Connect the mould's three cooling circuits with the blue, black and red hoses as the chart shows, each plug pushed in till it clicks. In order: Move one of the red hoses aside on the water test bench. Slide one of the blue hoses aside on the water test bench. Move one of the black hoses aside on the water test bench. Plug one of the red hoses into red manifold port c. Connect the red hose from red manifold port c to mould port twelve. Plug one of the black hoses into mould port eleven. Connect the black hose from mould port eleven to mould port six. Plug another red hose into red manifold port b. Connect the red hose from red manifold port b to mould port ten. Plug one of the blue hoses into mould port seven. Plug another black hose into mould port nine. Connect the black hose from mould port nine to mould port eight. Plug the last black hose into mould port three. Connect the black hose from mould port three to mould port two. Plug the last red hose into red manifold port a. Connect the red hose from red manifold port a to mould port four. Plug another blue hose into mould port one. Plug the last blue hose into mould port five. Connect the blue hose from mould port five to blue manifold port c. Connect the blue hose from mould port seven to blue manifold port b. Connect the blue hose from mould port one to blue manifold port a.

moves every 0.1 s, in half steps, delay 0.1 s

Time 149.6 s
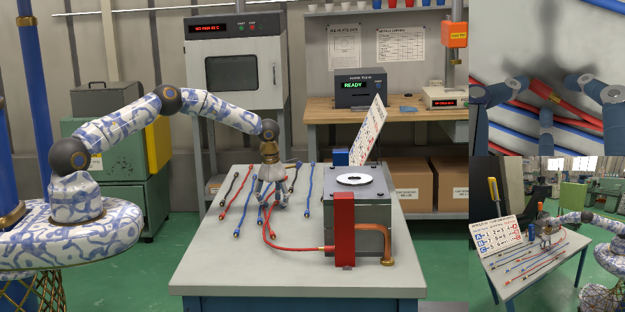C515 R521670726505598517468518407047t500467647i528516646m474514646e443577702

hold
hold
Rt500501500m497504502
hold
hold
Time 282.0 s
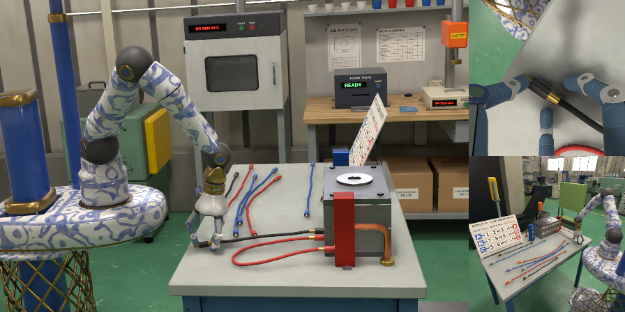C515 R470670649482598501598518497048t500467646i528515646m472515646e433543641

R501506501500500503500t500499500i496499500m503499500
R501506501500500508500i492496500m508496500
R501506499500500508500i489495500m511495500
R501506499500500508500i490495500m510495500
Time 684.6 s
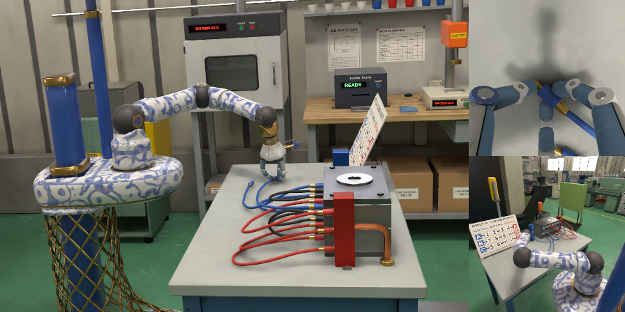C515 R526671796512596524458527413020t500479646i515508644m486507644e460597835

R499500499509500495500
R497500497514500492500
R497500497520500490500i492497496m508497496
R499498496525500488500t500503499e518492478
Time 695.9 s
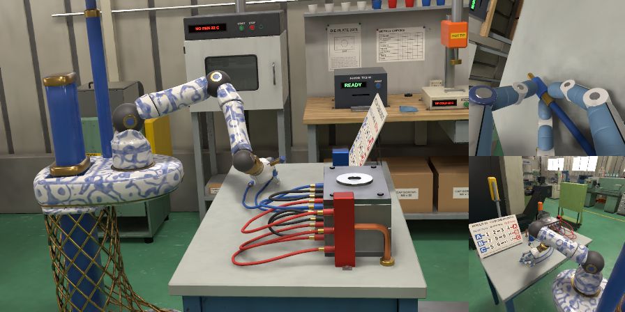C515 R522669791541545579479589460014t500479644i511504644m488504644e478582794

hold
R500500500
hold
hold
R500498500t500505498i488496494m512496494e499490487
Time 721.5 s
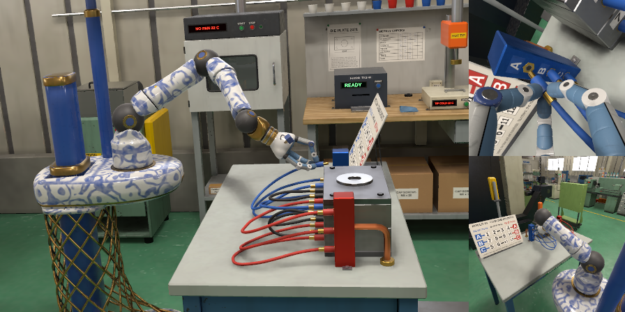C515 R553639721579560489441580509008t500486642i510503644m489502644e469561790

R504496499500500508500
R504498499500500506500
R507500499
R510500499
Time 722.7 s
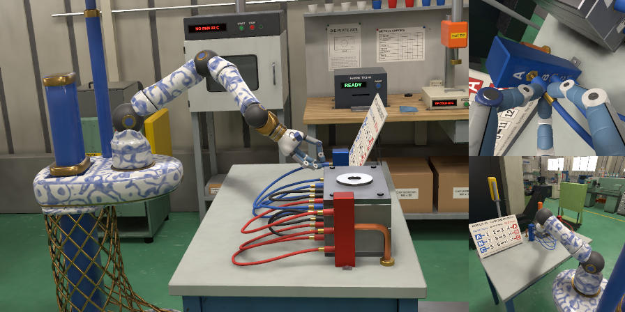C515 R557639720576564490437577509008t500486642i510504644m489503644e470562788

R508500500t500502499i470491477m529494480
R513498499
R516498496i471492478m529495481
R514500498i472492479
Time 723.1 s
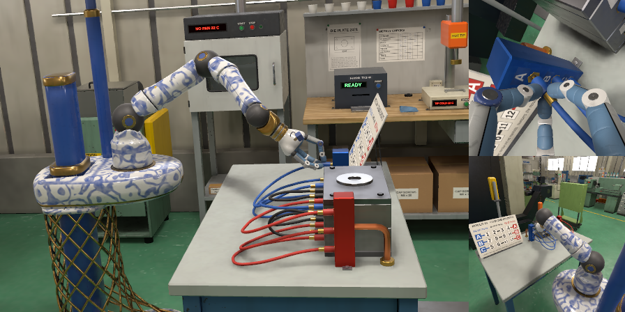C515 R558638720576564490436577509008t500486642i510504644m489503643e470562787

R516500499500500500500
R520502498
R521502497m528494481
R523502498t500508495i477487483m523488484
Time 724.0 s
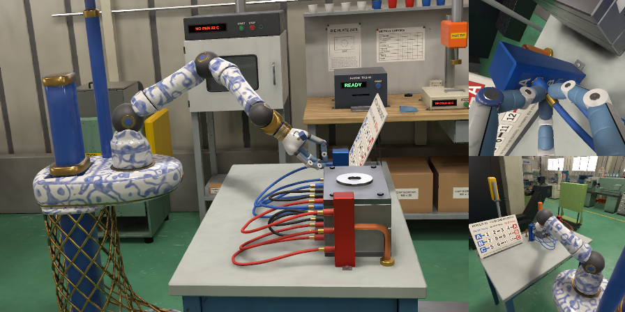C515 R560638720576565490436576509006t500489640i510505643m489505643e471563786

R507504499t500501499i493497497m507497497
R500502500t500499500i501500500m500500501e501504507
R499502501t500499500i501501500m499501500
hold
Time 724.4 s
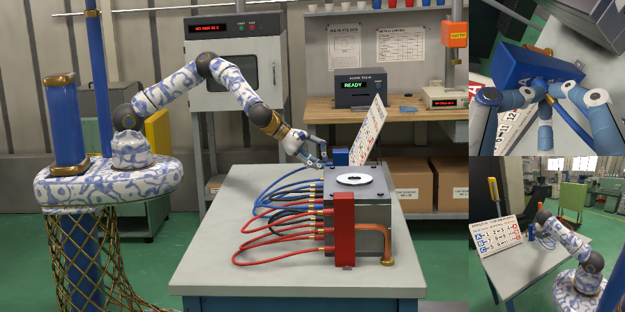C515 R560638720576564490436577509009t500488640i512505644m487505644e471563787

hold
R500500500m501500500
R493484501i499500500
R484466501t500497501i501501500m500502500
R469452504t500488503i511507501m490508501
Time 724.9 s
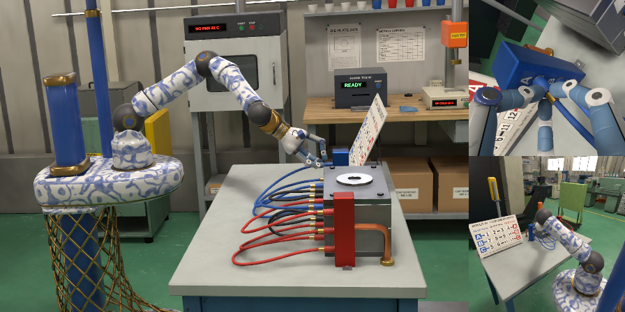C515 R558635720576564490436577509010t500488640i512505644m487505644e469560788

R456446508t500483505i514509502m487509502
R443444509i513509502m488508502e458446519
R435444509t500494504i505504502m495504502e452446519
R430446510t500493502i506504501m494504501e444444516
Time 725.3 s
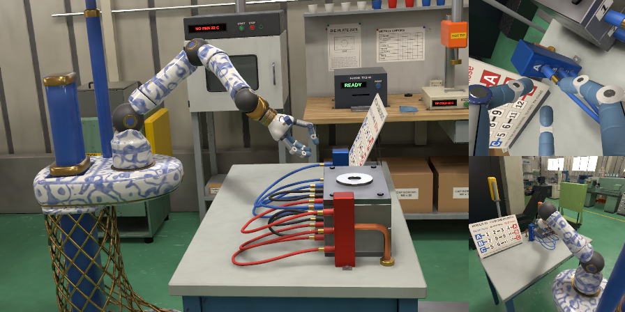C515 R546623722576564489437577509041t500472645i525514646m475514646e460549792

R426450511t500491502i508505501m492505501e439442513
R424454512t500491500e433444510
R424456512i505503500e430446507
R433462510e435456503
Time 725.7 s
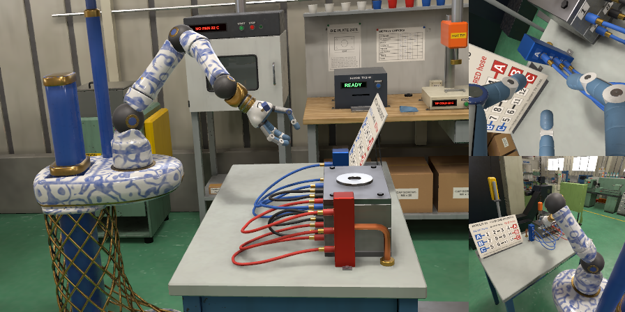C515 R530612724576564489437577509058t500463647i532519647m468518647e445536794

R444468508
R462478505
R474486502
R487492501
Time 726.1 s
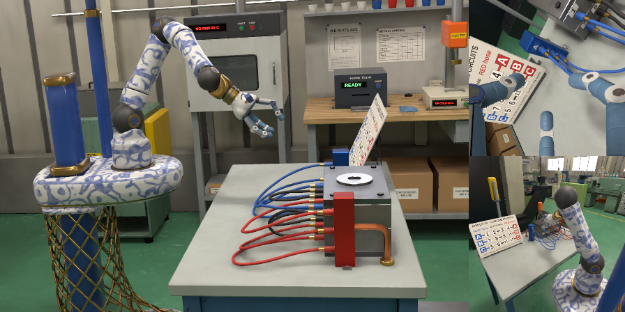C515 R521607725576564489437577509059t500462646i533519647m467519647e435530794

hold
hold
hold
hold
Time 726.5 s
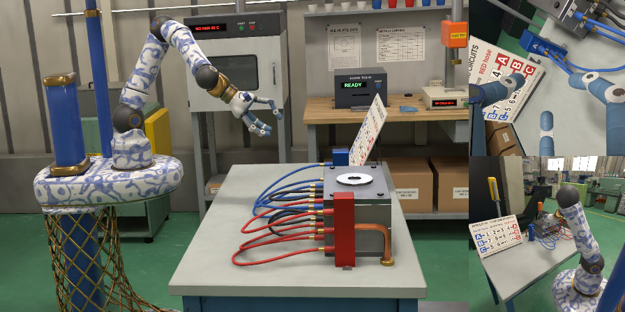C515 R520607725576564490436577509059t500462646i533519647m467519647e434530794

hold
hold
hold
hold
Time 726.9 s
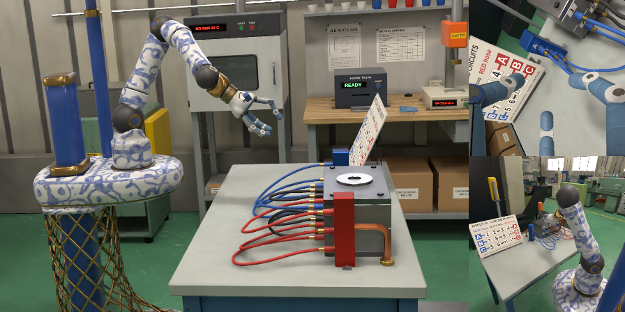C515 R520607725576564490436577509059t500462646i533519647m467519647e434530794

hold
hold
hold
hold
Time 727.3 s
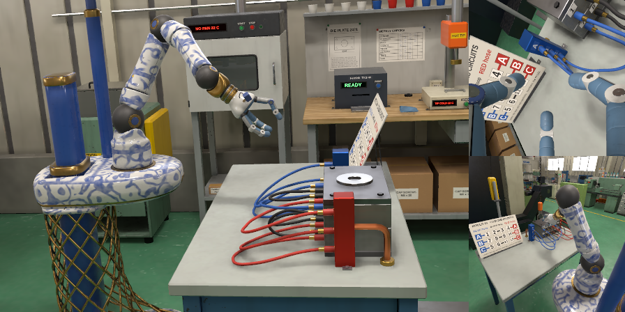C515 R520607725576564490436577509059t500462646i533519647m467519647e434530794

done
